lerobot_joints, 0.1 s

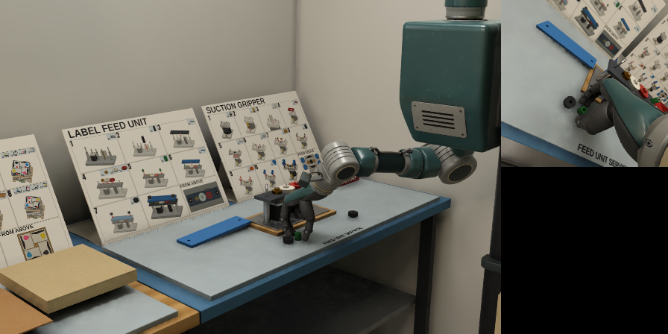R joints 27 27 -67 114 0 -85 70, 429 9 28, 0 0 -100, 100 0 0, 27, tips 15 26 124, 23 67 125, 7 68 125, -10 40 66, -21 39 60. Torso joints 769. Base. Camera -529 1175 597, 67 -70 -26, -72 -69 0
{"j1.pos": 26.5, "j2.pos": 26.9, "j3.pos": -67.0, "j4.pos": 113.9, "j5.pos": 0.2, "j6.pos": -85.2, "j7.pos": 69.8, "grip.pos": 28, "thumb_x.pos": 14.8, "thumb_y.pos": 25.8, "thumb_z.pos": 123.9, "index_x.pos": 23.5, "index_y.pos": 67.4, "index_z.pos": 125.2, "middle_x.pos": 6.5, "middle_y.pos": 68.0, "middle_z.pos": 125.4, "ring_x.pos": -9.9, "ring_y.pos": 40.5, "ring_z.pos": 66.0, "little_x.pos": -21.2, "little_y.pos": 38.8, "little_z.pos": 59.8, "t1.pos": 768.7, "forward.pos": 0.0, "left.pos": 0.0, "turn_left.pos": 0.0}

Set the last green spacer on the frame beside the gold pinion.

{"j1.pos": 26.5, "j2.pos": 26.8, "j3.pos": -67.0, "j4.pos": 114.0, "j5.pos": 0.2, "j6.pos": -85.2, "j7.pos": 69.8, "grip.pos": 19, "thumb_x.pos": 14.8, "thumb_y.pos": 29.7, "thumb_z.pos": 123.9, "index_x.pos": 23.5, "index_y.pos": 62.7, "index_z.pos": 125.3, "middle_x.pos": 6.5, "middle_y.pos": 62.1, "middle_z.pos": 125.5, "ring_x.pos": -10.0, "ring_y.pos": 40.5, "ring_z.pos": 65.2, "little_x.pos": -21.0, "little_y.pos": 38.8, "little_z.pos": 59.8, "t1.pos": 768.7, "forward.pos": -0.1, "left.pos": 0.0, "turn_left.pos": 0.0}
